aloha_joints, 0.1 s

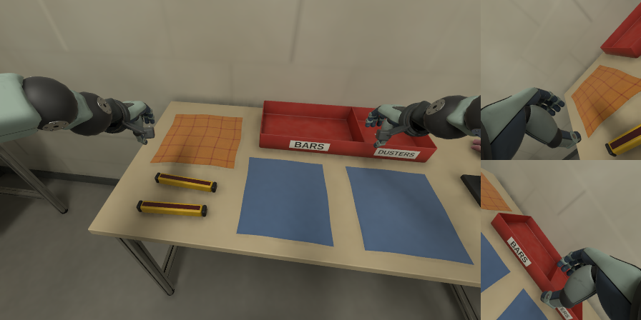R joints 160 35 5 106 17 1 -31, 580 -338 228, 25 -1 -97, 97 -2 25, 50, tips 12 8 104, 17 71 106, 4 71 105, -11 71 102. L joints 151 36 31 109 35 8 -26, 585 233 235, 26 0 -96, -96 2 -26, 50, tips 12 -8 104, 17 -71 105, 3 -71 105, -10 -72 103. Torso joints 659. Base. Head 0 46. Camera 135 -3 593, 70 0 -72, 0 -100 0
[2.633, 0.624, 0.544, 1.897, 0.619, 0.138, -0.451, 0.62, 0.012, -0.008, 0.104, 0.017, -0.071, 0.105, 0.003, -0.071, 0.105, -0.010, -0.072, 0.103, 2.792, 0.603, 0.094, 1.842, 0.289, 0.010, -0.545, 0.62, 0.012, 0.008, 0.104, 0.017, 0.071, 0.106, 0.004, 0.071, 0.105, -0.011, 0.071, 0.102, 0.659, 0.000, 0.000, 0.000, 0.001, 0.799]

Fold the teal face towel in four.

[2.636, 0.624, 0.544, 1.901, 0.620, 0.139, -0.450, 0.62, 0.012, -0.008, 0.104, 0.017, -0.071, 0.105, 0.003, -0.071, 0.105, -0.010, -0.072, 0.103, 2.795, 0.605, 0.092, 1.845, 0.289, 0.010, -0.546, 0.62, 0.013, 0.008, 0.104, 0.018, 0.071, 0.106, 0.004, 0.071, 0.105, -0.011, 0.071, 0.102, 0.659, 0.007, 0.048, 0.072, 0.001, 0.799]
